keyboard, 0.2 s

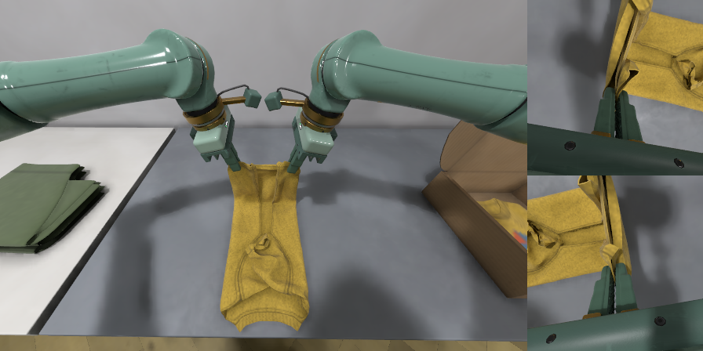R 67 272 303, -23 97 9, 0 -10 100, 4. L -65 270 307, 25 96 11, 1 11 -99, 4. Base. Head 0 45. Camera 423, 0 71 71, 100 0 0

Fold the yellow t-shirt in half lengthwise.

R> w1 x4
